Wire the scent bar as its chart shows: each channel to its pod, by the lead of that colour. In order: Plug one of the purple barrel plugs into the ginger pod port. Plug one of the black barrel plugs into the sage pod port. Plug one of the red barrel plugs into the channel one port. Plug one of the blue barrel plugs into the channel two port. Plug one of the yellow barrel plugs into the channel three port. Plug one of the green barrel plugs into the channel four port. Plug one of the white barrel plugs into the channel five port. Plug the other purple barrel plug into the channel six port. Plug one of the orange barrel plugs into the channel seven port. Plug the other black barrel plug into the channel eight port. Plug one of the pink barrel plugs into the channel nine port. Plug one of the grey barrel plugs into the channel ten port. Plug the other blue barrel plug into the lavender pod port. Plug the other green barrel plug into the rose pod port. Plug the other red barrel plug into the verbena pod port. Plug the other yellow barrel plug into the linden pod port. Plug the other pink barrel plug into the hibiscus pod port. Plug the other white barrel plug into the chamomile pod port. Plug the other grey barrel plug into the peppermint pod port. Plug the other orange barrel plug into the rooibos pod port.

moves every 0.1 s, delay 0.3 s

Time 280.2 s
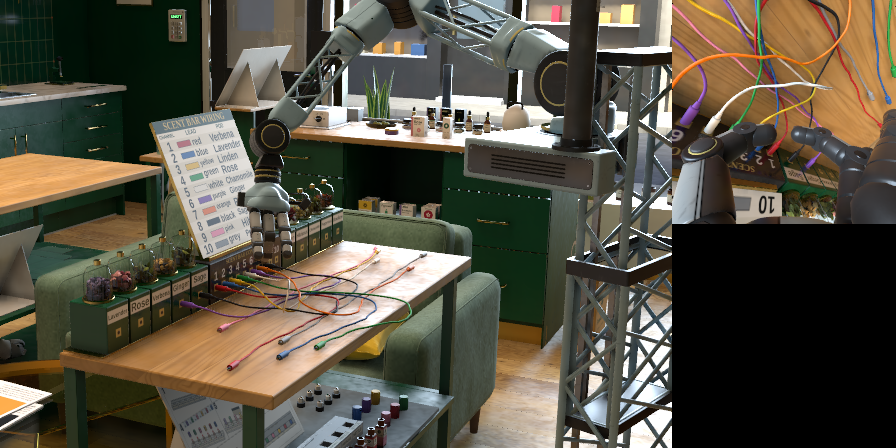C512 R461646804498595469530471409017t500479657i530625657m500519660r470619662e536500867

R487501457505482506500
R487502458504483506500
R487505458504483506500
R487507459504483506500
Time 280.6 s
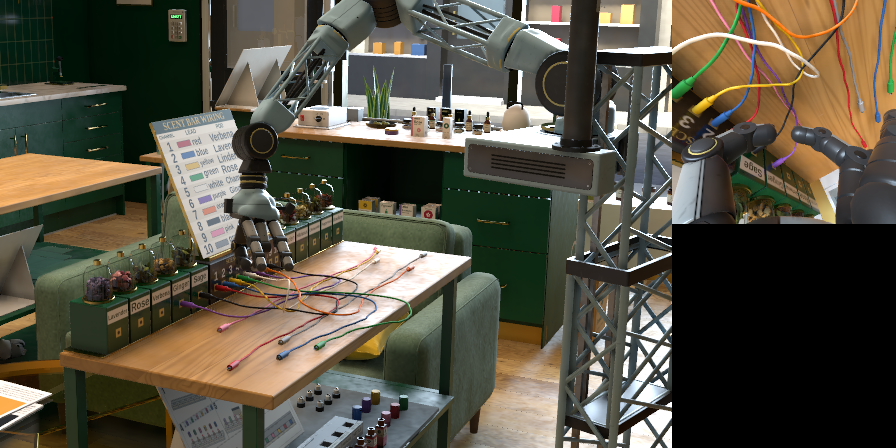C512 R456646789499597476551480417017t500479657i530625657m500519660r470623658e528500856

R488509460503484506500
R490511465502488505500
R494511472501492504500
R495510480
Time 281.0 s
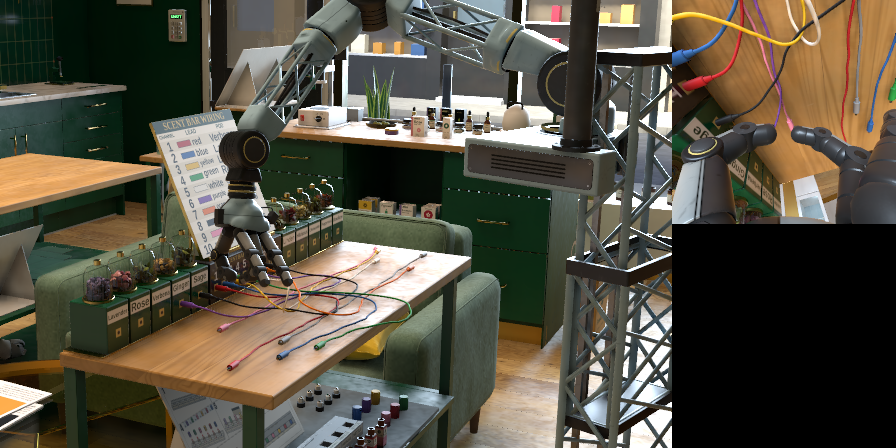C512 R450649770496598480573490433017t500479657i530625657m500519660r470624657e518502839

R497506489500498501500
hold
hold
hold
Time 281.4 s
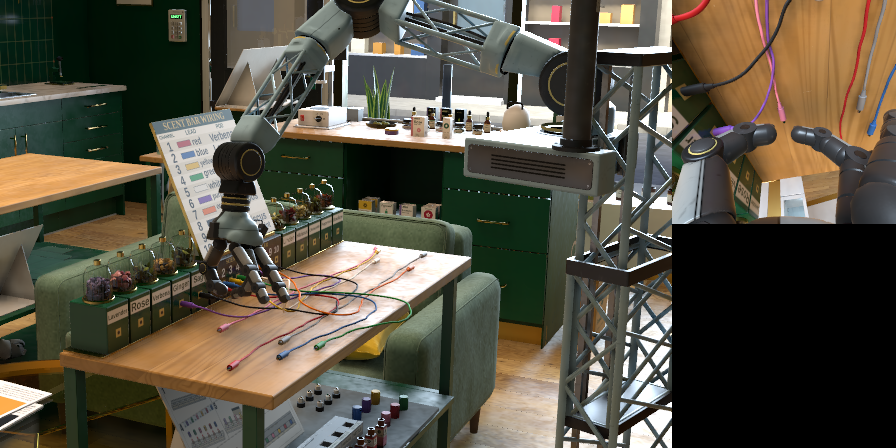C512 R448653762494598481578493438017t500479657i530625657m500519660r470625657e514505833

hold
R499512498500505501500
R497525496500509501500
R497534495500510501500
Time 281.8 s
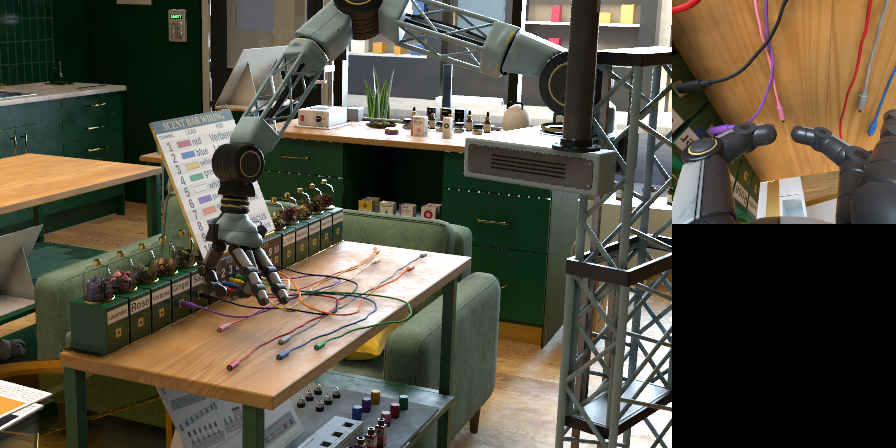C512 R448653761494598481579493439017t500479657i530625657m500519660r470625657e514506832

R497534496500508501500
R500527499500505500500
R501520500
R499510500
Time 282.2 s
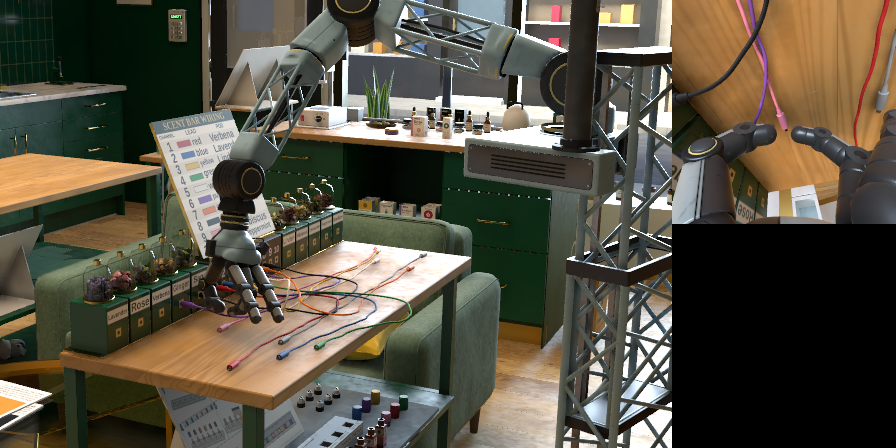C512 R447665760491598482571493430017t500479657i530625657m500519660r470625657e510511826

Rt500500501
hold
hold
R502503501t500502501m500496500
